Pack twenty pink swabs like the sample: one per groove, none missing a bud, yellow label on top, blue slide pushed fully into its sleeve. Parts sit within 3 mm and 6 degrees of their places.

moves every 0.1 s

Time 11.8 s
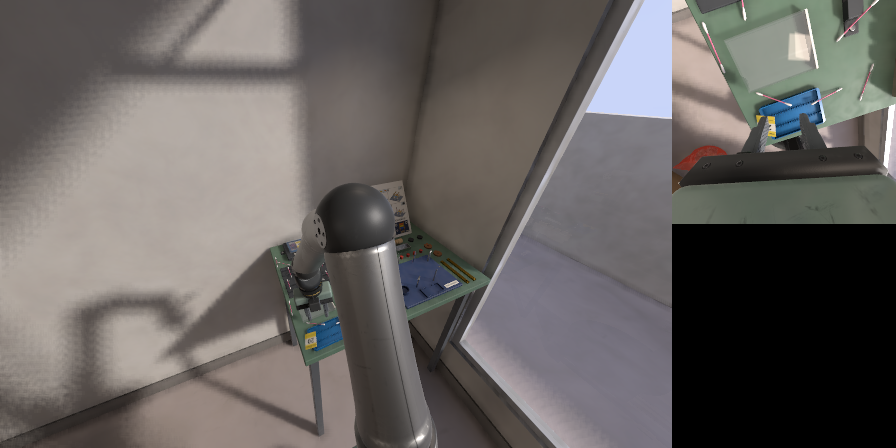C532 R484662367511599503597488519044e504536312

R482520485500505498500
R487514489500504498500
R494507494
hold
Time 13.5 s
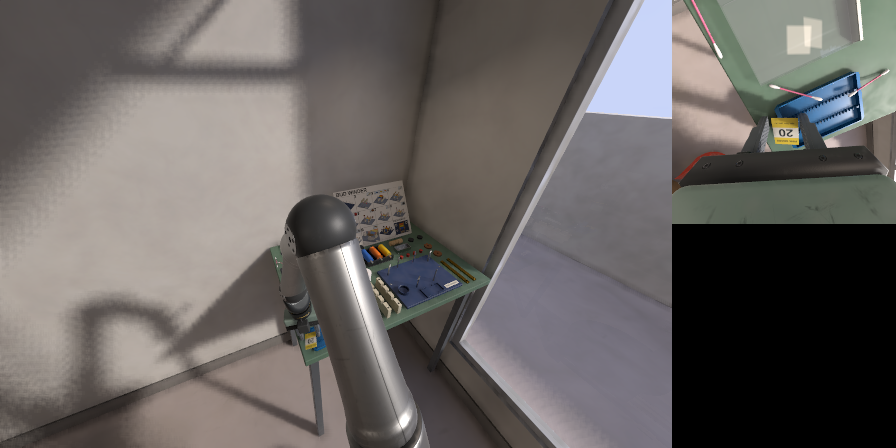C532 R479676361514599502598486513041e495542318

R500501500500500500497
hold
R500500500500500500497
hold
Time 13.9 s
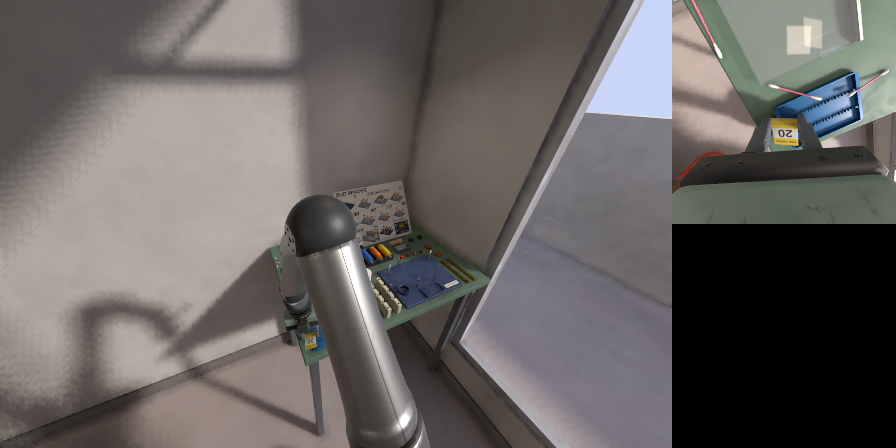C532 R479677361514599502598486513037e495542318

hold
hold
R501491502500501500500
R502482503500503500500
R504483506500512501500
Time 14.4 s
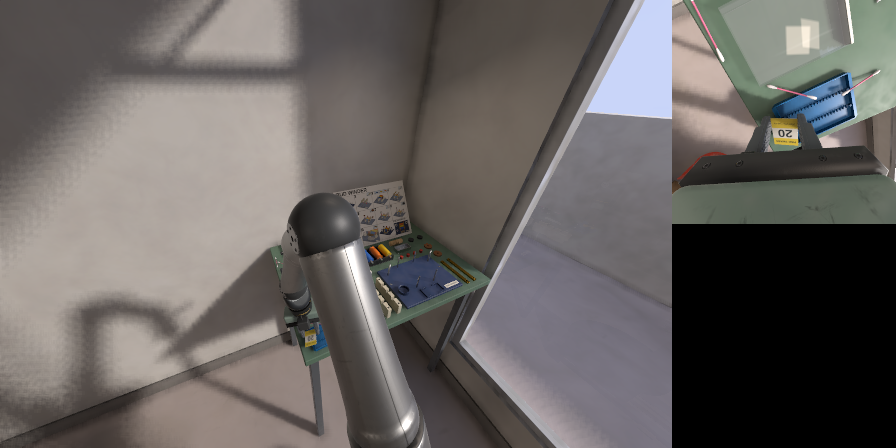C532 R479673362514599501598486511037e496540316

R506489510499521502500
R509494512499524503500e510500507
R510496512499525503500e510501508
R510497513500525503500
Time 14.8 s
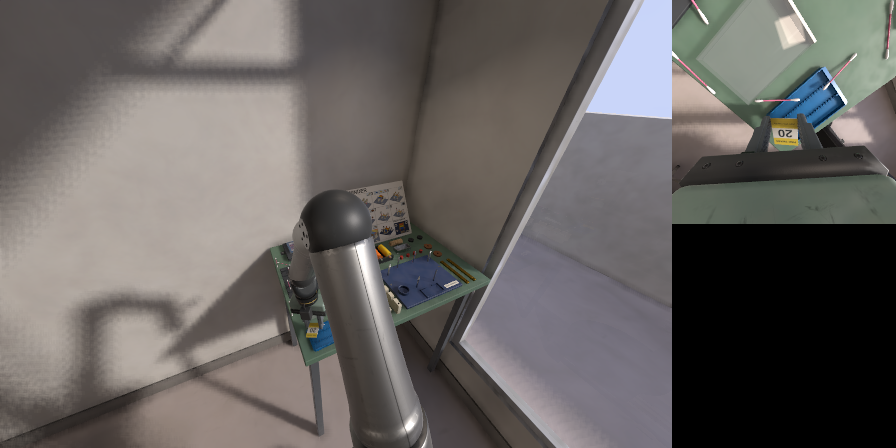C532 R482669367510599496597489477037e500540318

R509498513500525503500
R510499513500525503500
R510500513501524502500
R510500513501524502500
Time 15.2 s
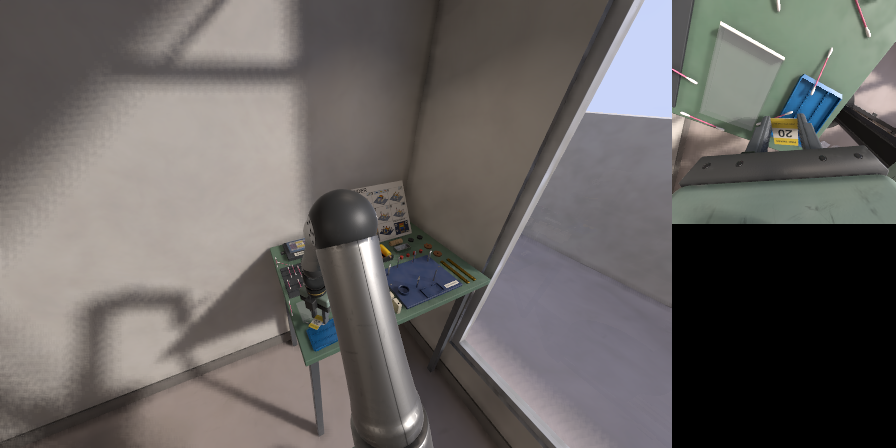C532 R487669372504600494582493443037e502541320

R510499513501525503500
R510499513501525503500
R510499512502524502500
R510499513502524502500
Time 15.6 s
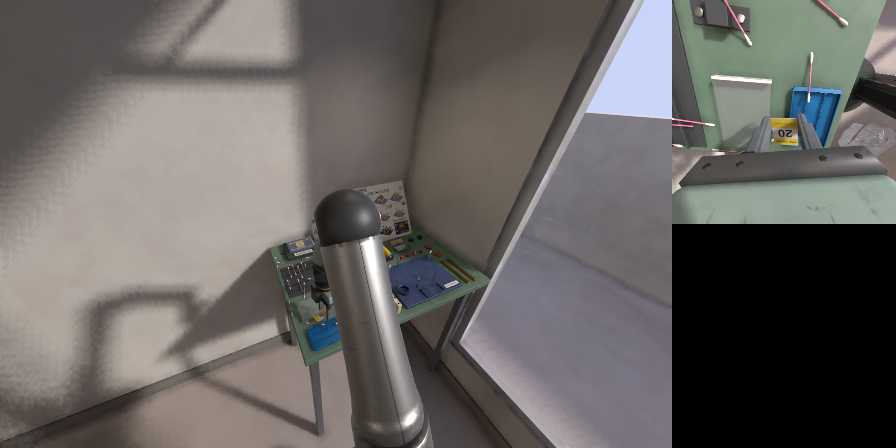C532 R491668378498600495555497416037e504542322

R510499513502525502500
R510499513502525501500
R509499512502525501500
R510500513503525501500
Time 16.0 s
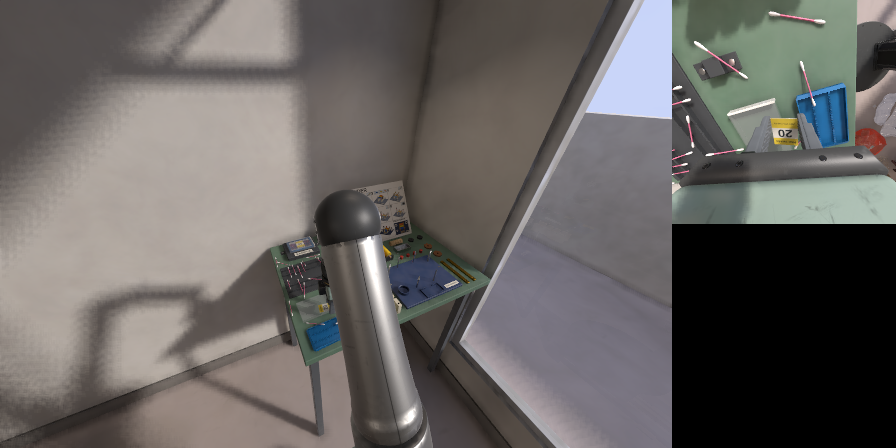C532 R496668384494600500519501402037e504542323

R510500513503524501500
R509499512503524501500
R510499513503525501500
R510500513503525500500
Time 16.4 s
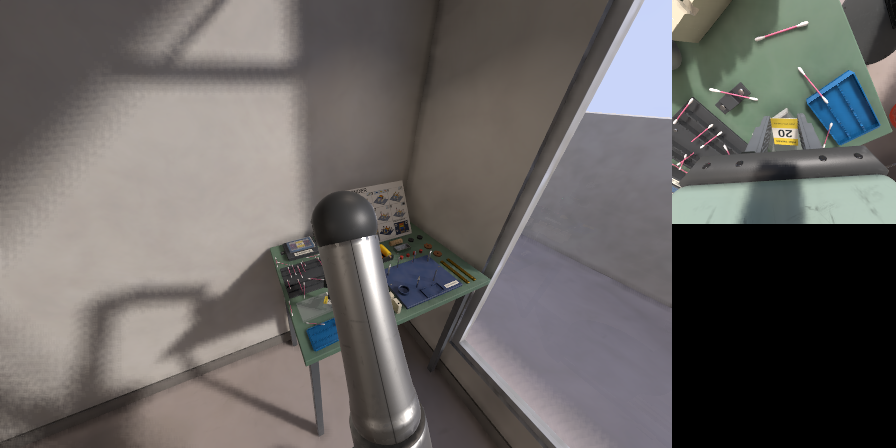C532 R500668389494600506481505402037e503543324

R510500513503524500500
R509500513503524500500
R510500513503525499500
R510501512502525499500
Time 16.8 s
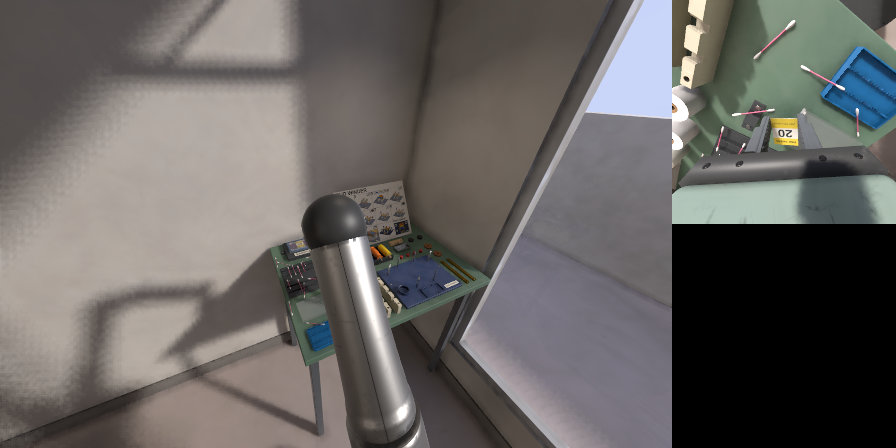C532 R504668395498599512446509416037e498545325

R510501512502525499500
R511501513503525499500
R509502513503524498500
R509502513502521498500
